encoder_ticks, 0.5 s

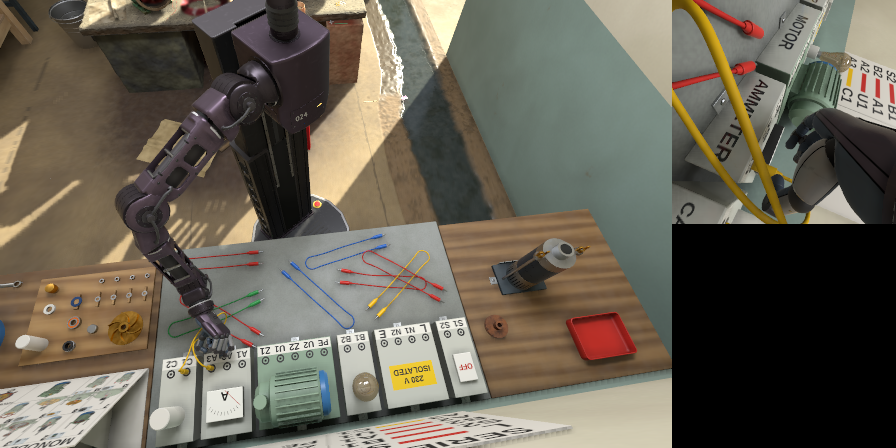R joints 19 77 -89 75 -71 -54 103, 360 -575 84, 51 -76 -40, 84 53 6, 21, tips 13 16 90, 14 62 92, 5 36 62, -8 35 53, -19 34 48. Torso joints 787. Base. Camera 623 -422 1026, -31 34 -89, 69 72 3
2262,2926,1039,2899,1238,1434,3217,21,13,16,90,14,62,92,5,36,62,-8,35,53,-19,34,48,787,0,0,2048

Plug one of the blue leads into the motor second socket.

2269,2962,1038,2950,1229,1470,3208,21,13,16,90,13,63,92,5,36,61,-8,34,55,-18,33,49,787,0,0,2048
